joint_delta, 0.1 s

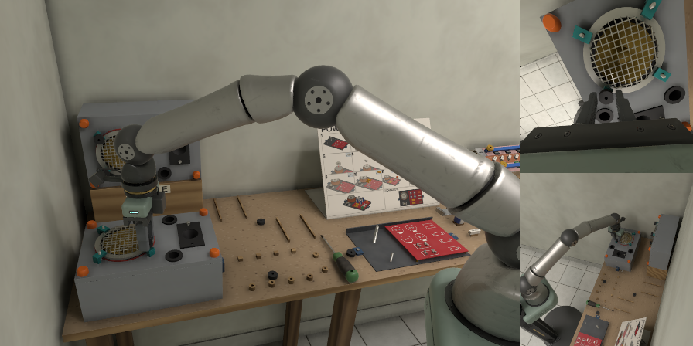R joints 3 58 11 59 -11 64 -12, 721 20 157, 0 0 -100, 32 -95 0, 30. Torso joints 566. Base. Camera 295 597 670, 26 -85 -45, -95 -31 4

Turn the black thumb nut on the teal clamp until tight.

R525504551502452504264500 B500500500
